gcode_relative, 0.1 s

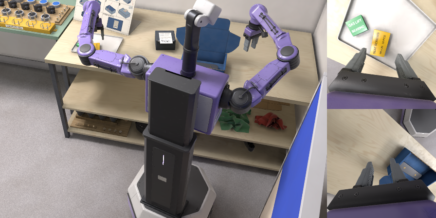R 557 -162 949, -1 0 -100, -86 51 1, 44. L 372 708 839, 10 6 -99, 58 -82 1, 76. Base. Camera -1125 -389 2081, 65 27 -71, 43 -90 4

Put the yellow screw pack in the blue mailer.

G4 P0
